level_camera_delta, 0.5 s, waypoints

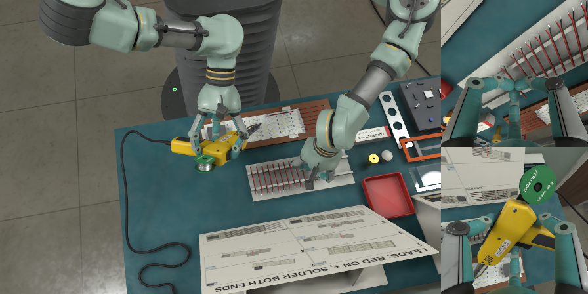R -23 777 319, -6 72 -69, -90 26 36, 63, tips 0 -42 146, 33 18 146, -34 20 146. L 221 929 325, 0 100 0, -100 0 -9, 0, tips 0 8 132, 7 -4 132, -7 -4 132. Base. Camera 951, -2 92 38, 100 2 0

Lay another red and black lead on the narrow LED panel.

R500499501500500500485t501529491i472471483m516489494 L464482579501598500499t500498499i496502497m503502497 B500500500
